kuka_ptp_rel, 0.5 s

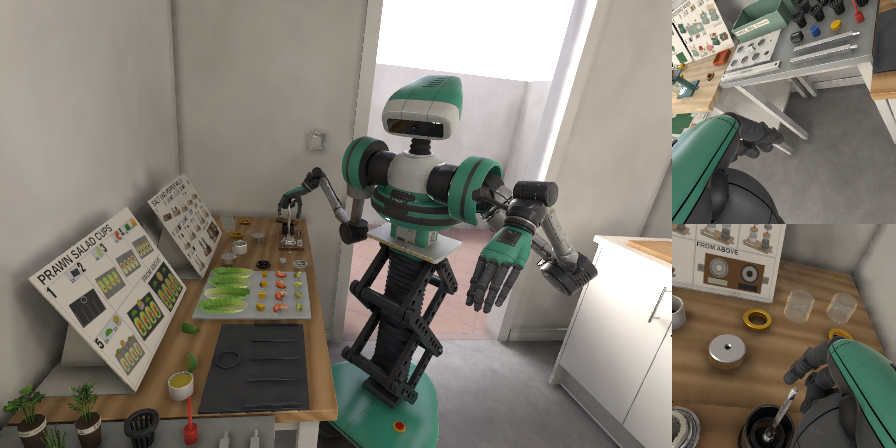R joints -3 2 105 122 50 -104 -18, 66 -578 898, 32 20 -93, 55 -84 1, 46, tips 15 5 124, 15 88 125, 7 44 69, -10 40 61, -22 39 55. L joints -6 56 43 134 67 -98 18, 371 386 1064, 0 0 -100, -100 0 0, 96, tips 15 12 123, 21 -106 124, 4 -106 125, -13 -107 122, -28 -104 102. Torso joints 270. Base. Camera 1053 570 1397, -71 -62 -33, -68 73 10

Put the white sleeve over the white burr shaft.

R: PTP_REL {A1 -7.16, A2 3.13, A3 -6.42, A4 4.61, A5 2.44, A6 3.35, A7 15.28}
R: GRIP(46.3)
R: SET_middle({middle_x 0.0, middle_y -0.2, middle_z 2.5})
R: SET_ring({ring_x 0.3, ring_y -0.1, ring_z 2.2})
R: SET_little({little_x 0.0, little_y -0.4, little_z 2.1})
L: PTP_REL {A1 0.11, A2 0.16, A3 -0.10, A4 -0.12, A5 0.06, A6 0.03, A7 0.05}
